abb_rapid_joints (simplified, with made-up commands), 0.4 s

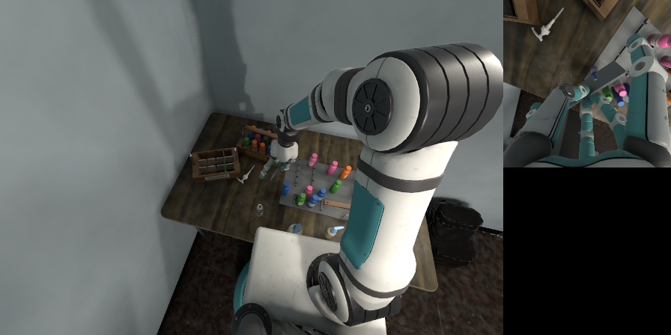R joints -23 21 122 0 37 140, 463 172 221, 0 -1 -100, -44 -90 1, 2, tips 0 -7 146, 90 -29 145, 6 8 146, -6 8 147, -90 -29 145. Torso joints 742. Base. Camera 8 202 923, 51 10 -86, 20 -98 0
MoveAbsJ [-23.2,21.4,121.9,-0.4,36.9,139.7], v10, fine, tool0;
g_MoveTo 1.7;
Set_thumb [0.0,-7.2,145.8];
Set_index [89.6,-29.2,145.0];
Set_middle [6.0,7.5,146.5];
Set_ring [-6.1,7.6,147.4];
Set_little [-90.1,-29.3,144.9];
Set_torso [742.3];
Set_base [0.0,0.0,0.0];

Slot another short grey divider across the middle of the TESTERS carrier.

MoveAbsJ [-33.3,27.5,109.7,-0.4,42.8,135.4], v300, fine, tool0;
g_MoveTo 0.0;
Set_thumb [0.0,5.3,138.1];
Set_index [90.0,-29.3,144.9];
Set_middle [-2.4,-3.4,138.5];
Set_ring [2.0,-2.6,139.4];
Set_little [-90.6,-29.9,144.7];
Set_base [0.0,-0.1,0.0];
